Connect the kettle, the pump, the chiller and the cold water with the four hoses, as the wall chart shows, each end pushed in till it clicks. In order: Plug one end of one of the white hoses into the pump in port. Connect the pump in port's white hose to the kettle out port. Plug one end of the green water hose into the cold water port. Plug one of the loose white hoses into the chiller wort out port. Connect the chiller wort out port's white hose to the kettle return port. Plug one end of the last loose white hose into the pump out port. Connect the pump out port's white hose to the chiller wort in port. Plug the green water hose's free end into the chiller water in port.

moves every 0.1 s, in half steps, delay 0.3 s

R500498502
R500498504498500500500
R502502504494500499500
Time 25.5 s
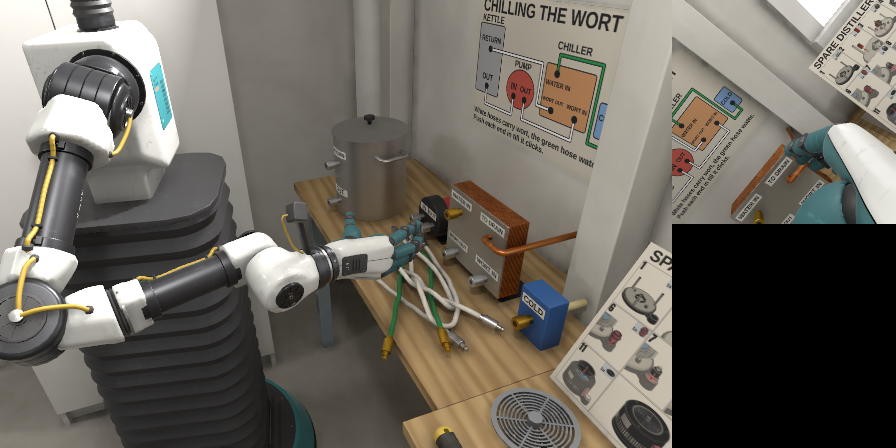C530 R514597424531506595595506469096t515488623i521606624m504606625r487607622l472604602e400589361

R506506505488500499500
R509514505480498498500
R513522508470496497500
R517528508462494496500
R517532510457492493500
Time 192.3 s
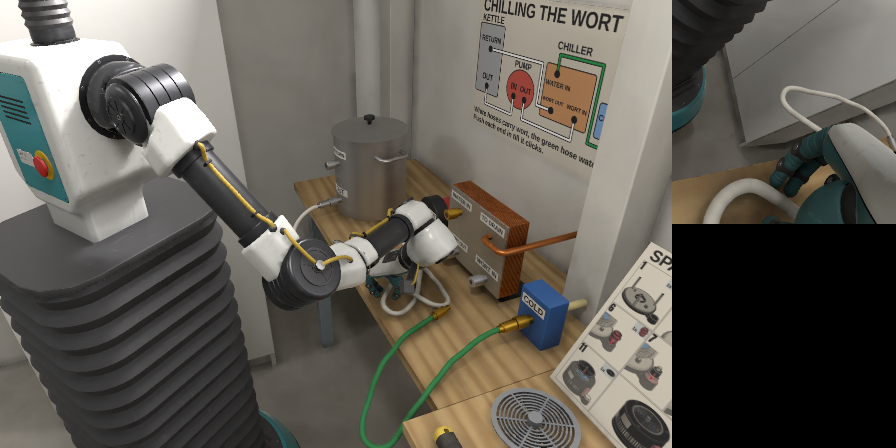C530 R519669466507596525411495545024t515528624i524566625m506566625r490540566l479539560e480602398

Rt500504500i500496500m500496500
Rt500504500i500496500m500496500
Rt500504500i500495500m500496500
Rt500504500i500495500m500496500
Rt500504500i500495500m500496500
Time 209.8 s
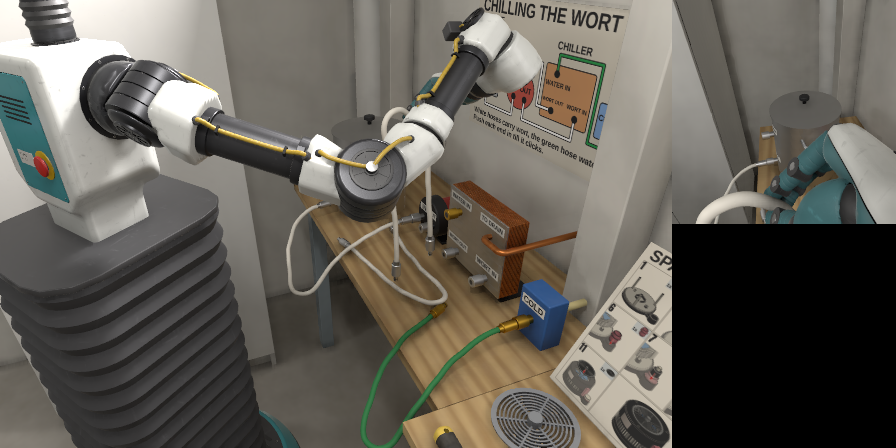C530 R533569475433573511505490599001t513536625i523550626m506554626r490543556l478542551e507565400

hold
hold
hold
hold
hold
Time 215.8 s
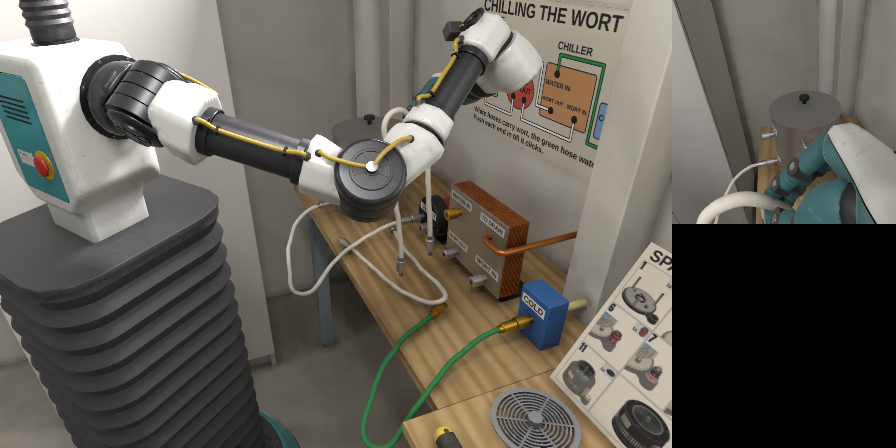C530 R533569475433573511505490599001t513536625i523550626m506554626r490543556l478542551e507565400

hold
hold
hold
hold
hold
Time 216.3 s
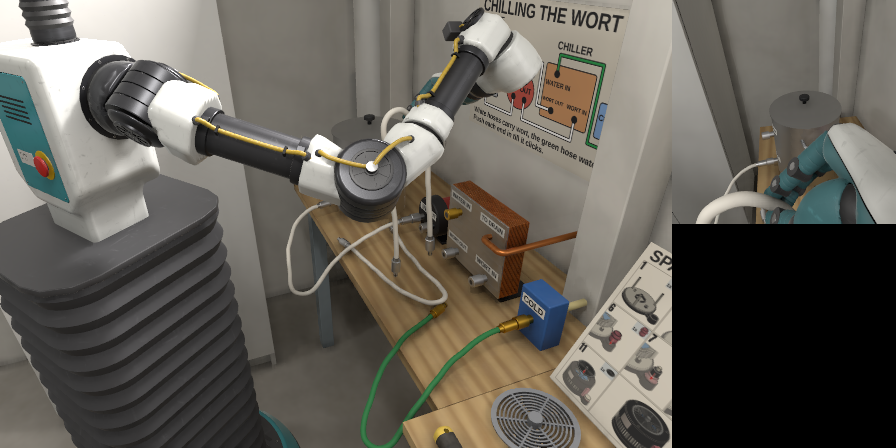C530 R533569475433573511505490599001t513536625i523550626m506554626r490543556l478542551e507565400

hold
hold
hold
hold
hold
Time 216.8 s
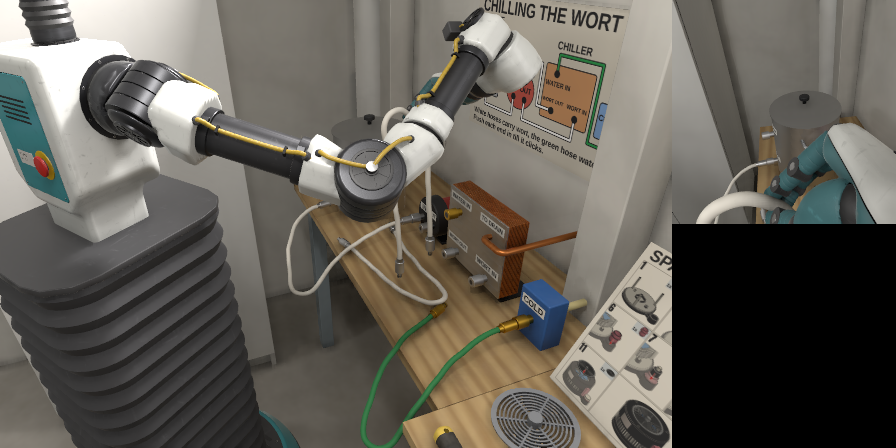C530 R533569475433573511505490599001t513536625i523550626m506554626r490543556l478542551e507565400

hold
hold
hold
hold
R491508489503496502500
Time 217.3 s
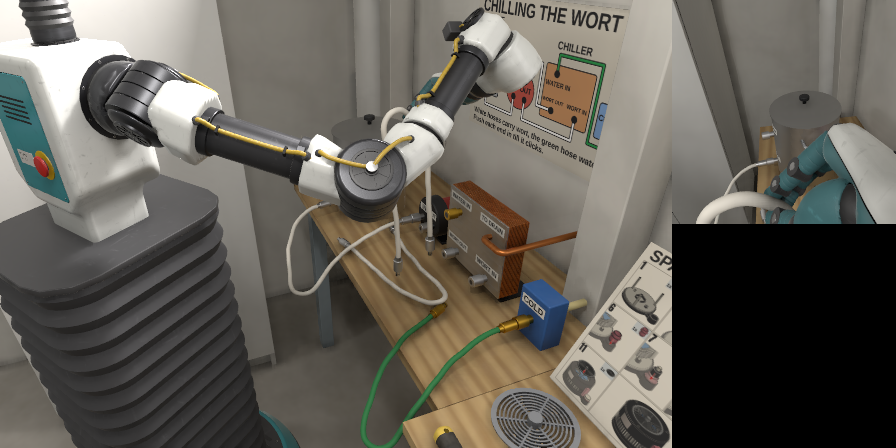C530 R533569475433573511505490599001t513536625i523550626m506554626r490543556l478542551e507565400

R487520476508494503500
R488528472511492505500
R490530473511494505500
R492538477507496507500
R494544484501500508500
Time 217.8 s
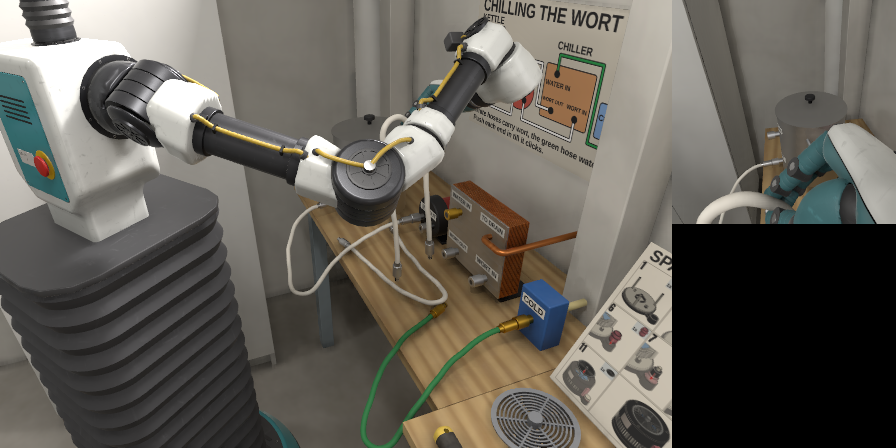C530 R531573472431571512501485599001t513536625i523550626m506554626r490543556l478542551e505563395

R501548496496506512500
R507546505491512513500
R510544514489516512500
R511540522489516509500
R507536535487516508500
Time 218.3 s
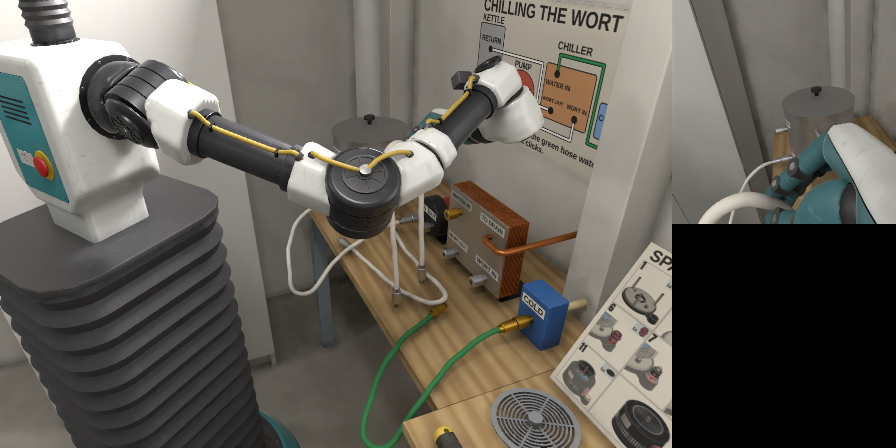C530 R531585469424564514506485599001t513536625i523550626m506554626r490543556l478542551e504566392

R501534547487516505500
R491528557487512501500
R485522560488508496500
R479514564489506492500
R475512566491504489500
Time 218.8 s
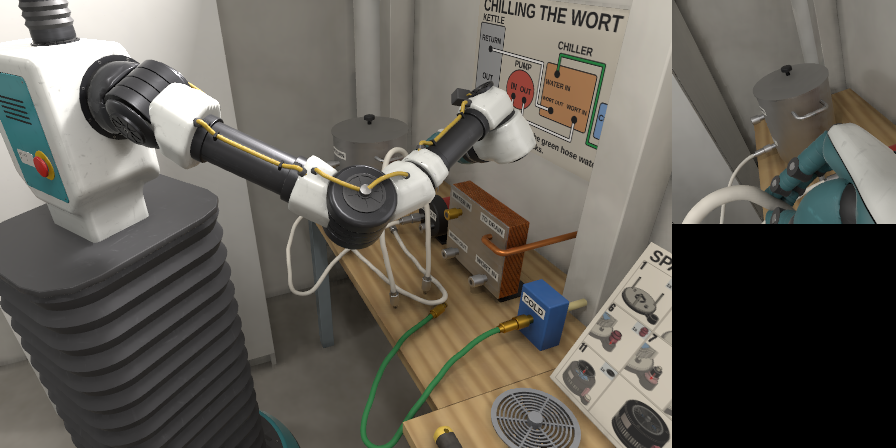C530 R533595479422561518520497598001t513536625i523550626m506554626r490543556l478542551e502576400

R473506566494500488500
R471504565494498488500
R472504564495498487500
R471506565495500487500
R471510562492502487500
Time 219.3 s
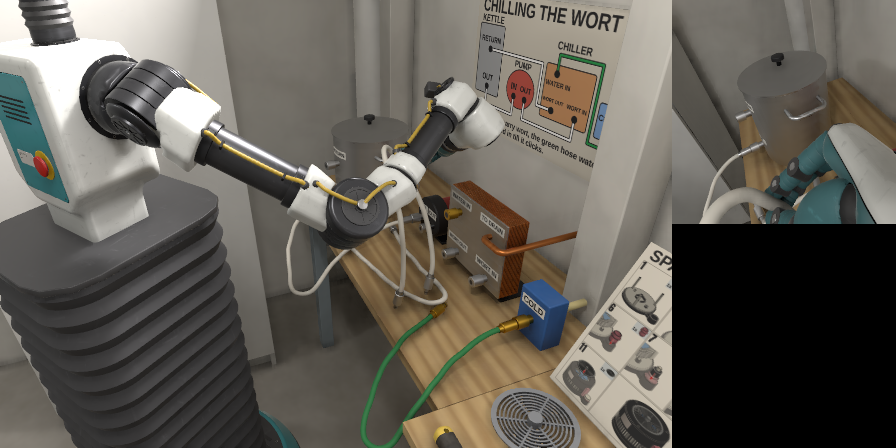C530 R527599496428568514522503598001t513536625i523550626m506554626r490543556l478542551e499585414

R472514561493504485500
R471522558493508485500
R472530554495510487500
R474538548494514488500
R477544543494518488500
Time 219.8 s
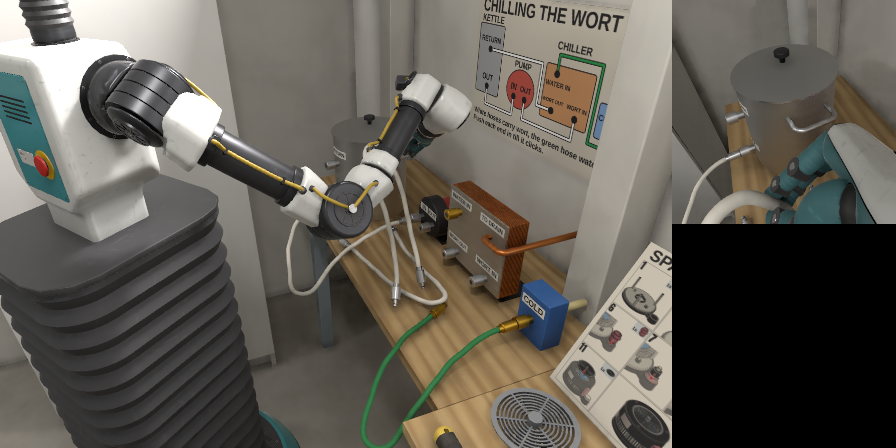C530 R521604513437577511525507597001t513536625i523550626m506554626r490543556l478542551e492594431

R479548534493520490500
R480552528493522490500
R484552523494522491500
R485552518493522493500
R486552517493522493500
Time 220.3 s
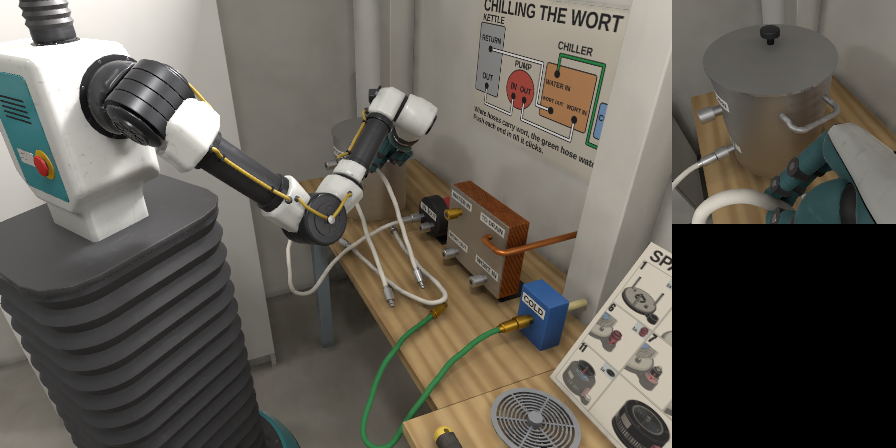C530 R516616523447583515541510591001t513536625i523550626m506554626r490543556l478542551e480603440

R485552518493522493500
R485554518493522493500
R485554518493522493500
R486552520493522493500
R486552520492522494500
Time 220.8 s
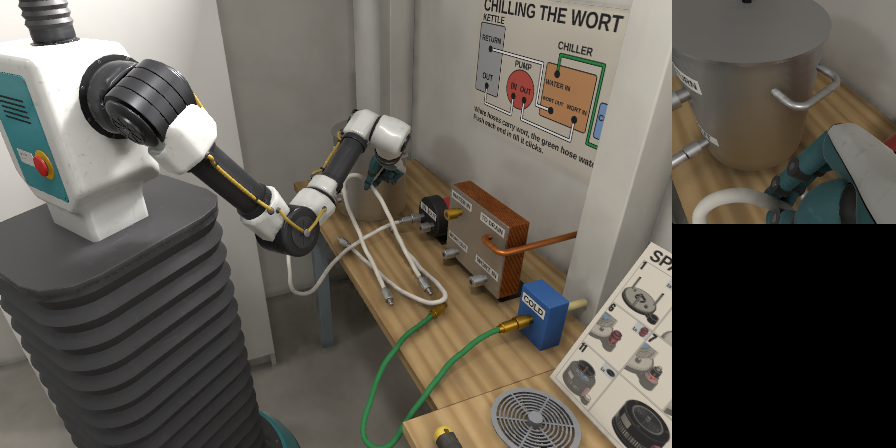C530 R513633529456588520561512579001t513536625i523550626m506554626r490543556l478542551e467610444

R486552520492524494500
R485554518492522494500
R485554518492522494500
R486550520491522496500
R487546518492520497500
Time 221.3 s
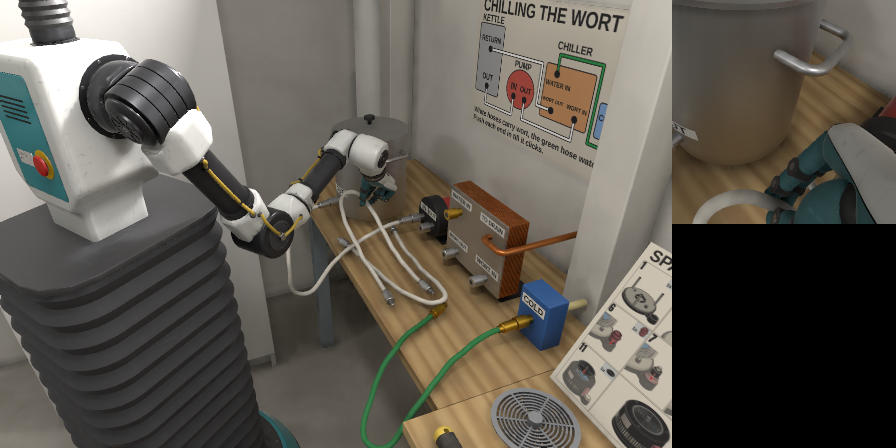C530 R510646534464591522574514565001t513536625i523550626m506554626r490543556l478542551e454613451

R490538515495516497500
R491522509497510498500
hold
R497498500
hold
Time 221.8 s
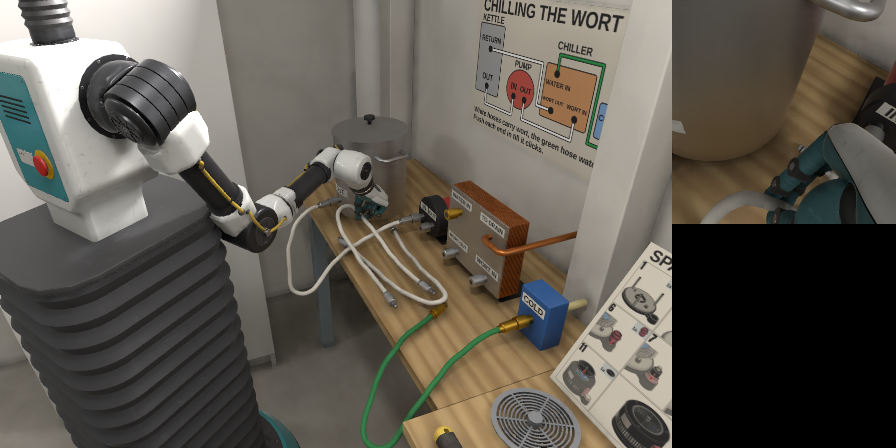C530 R508658538469593521584516552001t512536625i523550626m506554626r490543556l478542551e448613456

hold
hold
hold
R499504504501506496500
R502512511502510494500
R502518514502512494500
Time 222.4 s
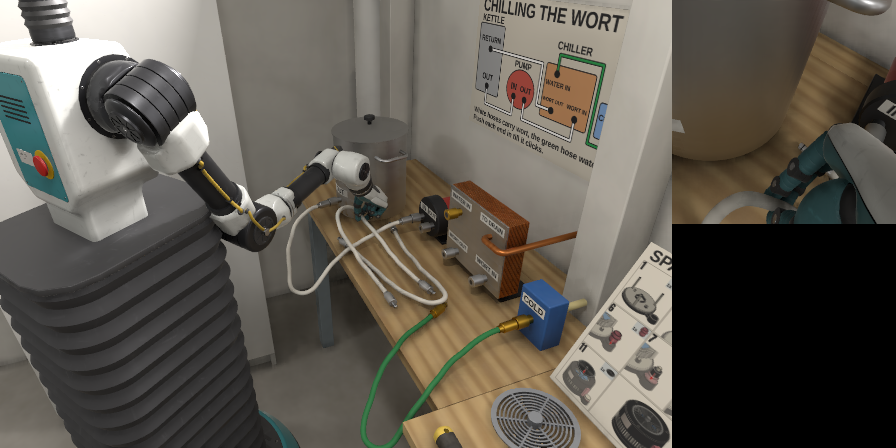C530 R508658538470593521584515551001t512536625i523550626m506554626r490543556l478542551e448613456

R502514514503510492500
R499508509502506494500
hold
hold
hold
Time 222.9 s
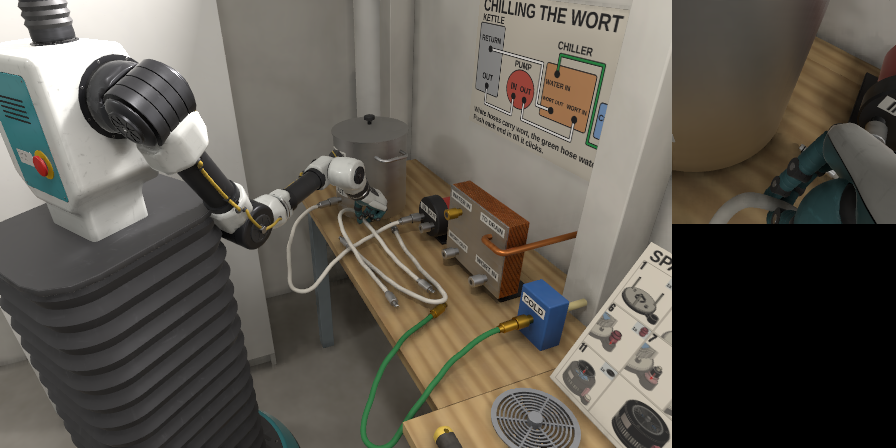C530 R510662541477594524589510545001t512536625i523550626m506554626r490543556l478542551e445612458

hold
hold
Rt507536483i496484493m498483490
Rt505519492i500500499m499495495r500499502l501498502
Rt503498498i501512500m499509498r500498507l501497505
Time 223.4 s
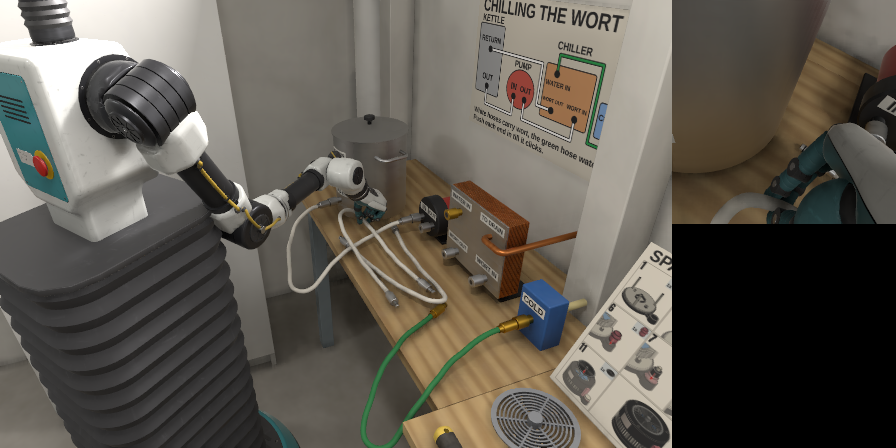C530 R510662541477594524589510544001t512536625i523550626m506554626r490543556l478542551e445612458

Rt503490499i501517500m499514499r500498509l501498508
Rt503487500i500517499m500515501l500499506
Rt501488501i500511499m500508501r500500504
Rt500496501i500503500l500500501
Rt499500500
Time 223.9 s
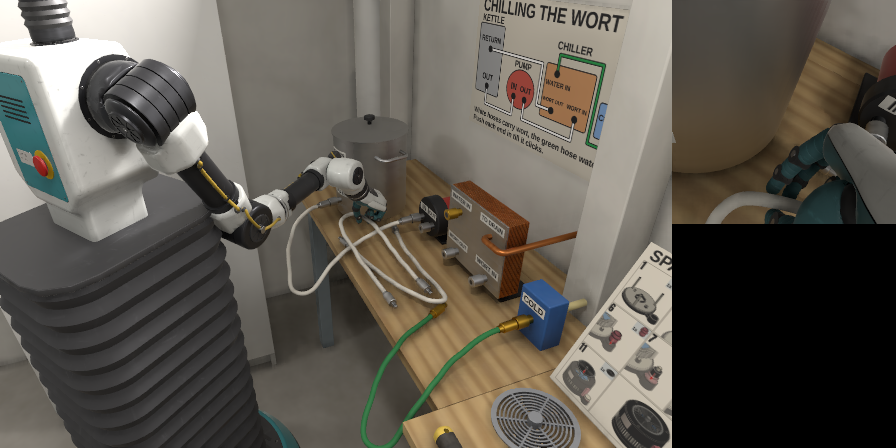C530 R509662541477594525589510544027t515526624i524568626m506568625r490540565l479539559e445612458

R500488497i500499500
R505474493
R506464492t500501500
R504464491
R503472492
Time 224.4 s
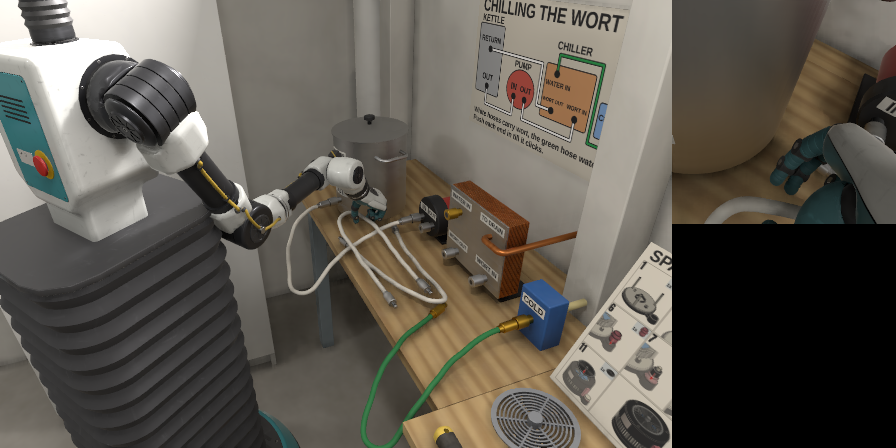C530 R510660541477594525589510544029t515525624i524568625m506569625r490540566l479539559e446612458

hold
hold
hold
R503482475505494493500t500502500i500499500m500499500
R508466447508488486500t501506499i500497499m500497499r500500498l500500499
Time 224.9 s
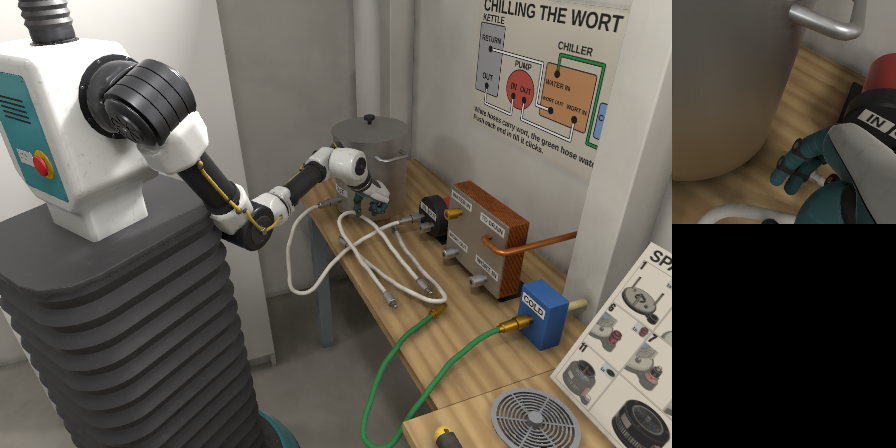C530 R511655539477594525589510544028t515525624i524568625m506569625r490540566l479539559e446613457

R517460421508484479500t500501500i500499500m500499500r500499500l500501500
R524460414507484473500t500498500i500501500l500500501
R530468413505488469500r500500501l500500501
R534476417500494466500
R536490425494502467500
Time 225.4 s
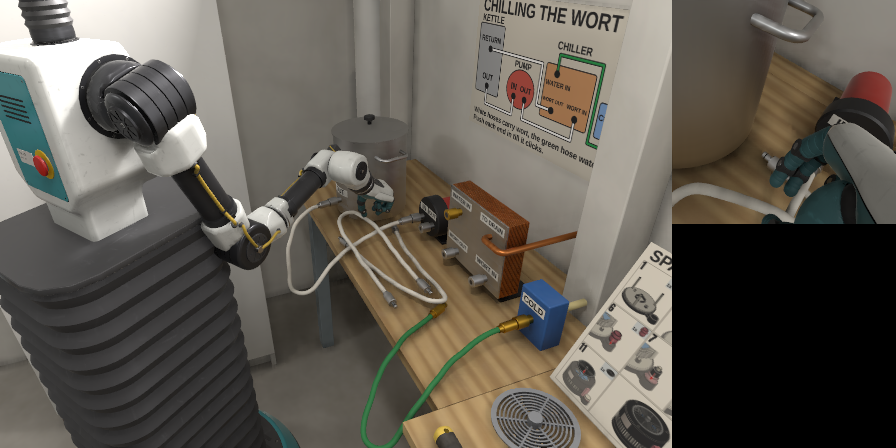C530 R515648525488595528585495553024t515528624i524567625m506567625r490540566l479539559e445619442

R537500433490508469500
R541508431486512471500
R541512428480516476500
R538516429476518485500
R535518429473518493500
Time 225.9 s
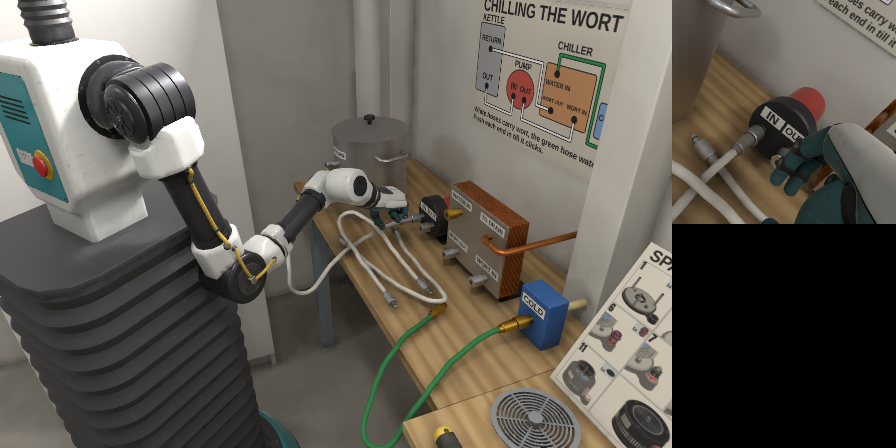C530 R527647505517596522581474553027t515526624i524568625m506568625r490540566l478539560e445622424

R530518433473516500500
R527518438470516504500
R525518440471516506500
R523518443473514508500
R520516451477510508500
